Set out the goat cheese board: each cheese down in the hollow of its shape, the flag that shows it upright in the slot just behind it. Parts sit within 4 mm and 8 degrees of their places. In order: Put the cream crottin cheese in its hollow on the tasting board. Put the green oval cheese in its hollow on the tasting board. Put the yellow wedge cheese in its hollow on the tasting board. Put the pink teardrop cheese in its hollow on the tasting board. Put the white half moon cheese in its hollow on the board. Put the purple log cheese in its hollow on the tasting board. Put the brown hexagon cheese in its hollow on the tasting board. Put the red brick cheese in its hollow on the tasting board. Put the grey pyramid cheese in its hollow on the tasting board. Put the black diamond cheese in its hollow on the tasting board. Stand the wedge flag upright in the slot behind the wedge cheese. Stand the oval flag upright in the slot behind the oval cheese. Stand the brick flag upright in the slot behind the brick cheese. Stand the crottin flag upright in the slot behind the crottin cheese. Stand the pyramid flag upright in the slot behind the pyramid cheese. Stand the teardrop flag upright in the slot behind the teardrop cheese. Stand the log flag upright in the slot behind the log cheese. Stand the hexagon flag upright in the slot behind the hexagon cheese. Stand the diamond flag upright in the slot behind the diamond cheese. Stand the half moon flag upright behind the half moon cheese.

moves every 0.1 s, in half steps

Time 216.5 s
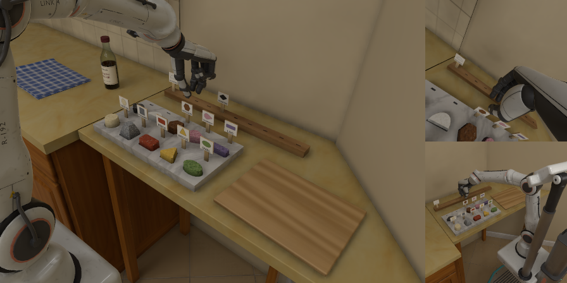C536 R487619482507600507560491580015t521548677i533584678m509585678r486558593l469556584e425531359

R579490552499502502500r500499501l501499501
R579498552500502502500
R577508548500502502500
R571516544
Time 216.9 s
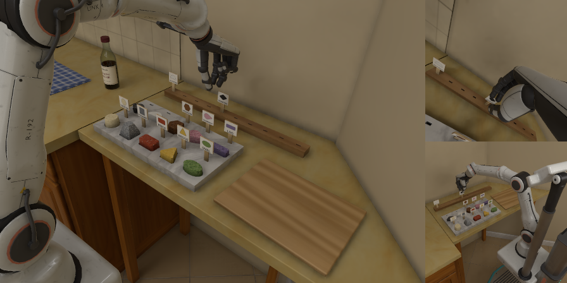C536 R504619494504600505561494579015t521548677i533584678m509585678r486557594l470555585e435537373

R551524530502502500500
R530526513502502500500
R511516503i500501500
hold
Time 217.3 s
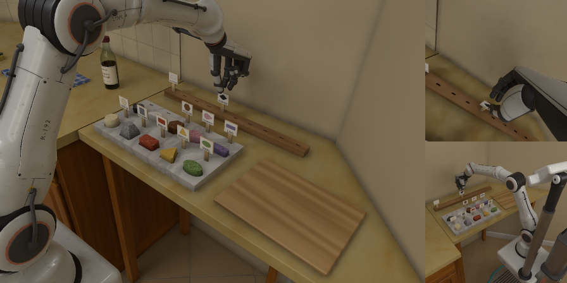C536 R512624498503600504561495579015t521548677i533585678m509585678r486557594l470555585e441542379

hold
hold
R500514498
R500530500
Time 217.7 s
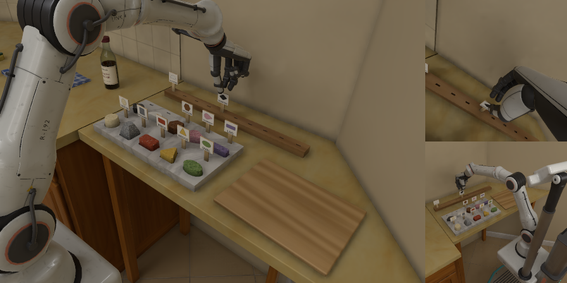C536 R512625498504600505562494579016t521548677i533585678m509585678r486557594l470555585e441542379

R500536500
R500528498t500503500i500499500m500497500
R500520498t500505500i500496500m500495500
R500514498t500505500m500495500
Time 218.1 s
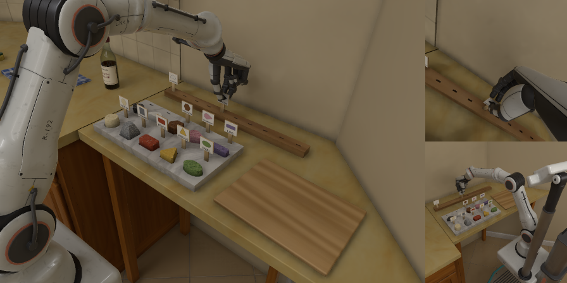C536 R512632499504600505562494579012t521550677i534584678m509583678r486557594l470555585e441543381

Rt500505500i500496500m500495500
Rt500505500i500496500m500495500
Ri500496500m500495500
Rt500500499i500496501m500498500
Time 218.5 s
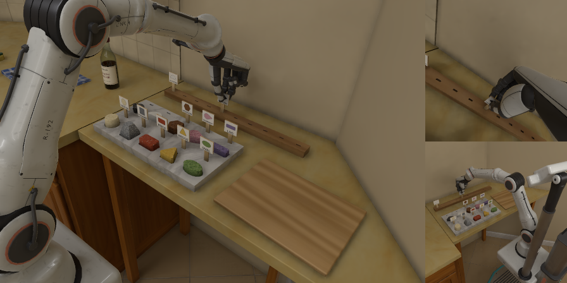C536 R512633499504600505562494579002t521555677i534579678m509577679r486557594l470555585e442543381

Rt500500499i500496500m500500499
Ri500495500
R501496498t500505499i500499499m500497499
R501488498t501509498i499499499m500494498r500501497l500501497
